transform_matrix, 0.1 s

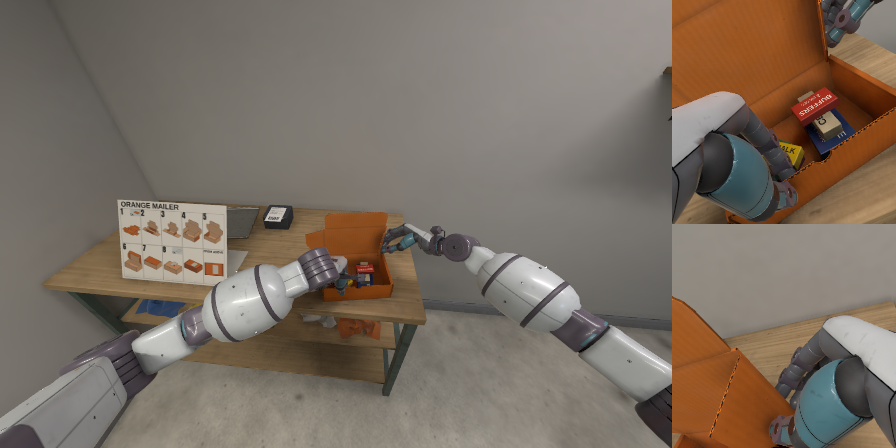R 774 -117 976, -2 83 -56, 100 1 -1, 19, tips 19 41 154, 30 80 155, 5 81 156. L 624 28 911, 0 -15 -99, -100 -1 1, 0, tips 21 -49 153, 30 -68 154, 6 -66 154. Base. Head 5 37. Camera 150 8 1534, 80 7 -60, 9 -100 0
right matrix: 0.003 1.000 -0.020 0.774 0.561 0.015 0.828 -0.117 0.828 -0.014 -0.561 0.976; gripper: 0.019; thumb: 0.019 0.041 0.154; index: 0.030 0.080 0.155; middle: 0.005 0.081 0.156
left matrix: 0.006 -1.000 -0.004 0.624 -0.989 -0.005 -0.146 0.028 0.146 0.005 -0.989 0.911; gripper: 0.000; thumb: 0.021 -0.049 0.153; index: 0.030 -0.068 0.154; middle: 0.006 -0.066 0.154
base: 0.000 0.000 0.000
head: 0.086 0.644

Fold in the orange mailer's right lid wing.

right matrix: 0.005 1.000 -0.026 0.776 0.560 0.018 0.828 -0.106 0.829 -0.019 -0.560 0.974; gripper: 0.003; thumb: 0.021 0.046 0.153; index: 0.030 0.079 0.155; middle: 0.006 0.077 0.154
left matrix: 0.001 -1.000 -0.004 0.625 -0.989 0.000 -0.149 0.026 0.149 0.004 -0.989 0.911; thumb: 0.025 -0.076 0.142; index: 0.030 -0.051 0.147; middle: 0.006 -0.060 0.151
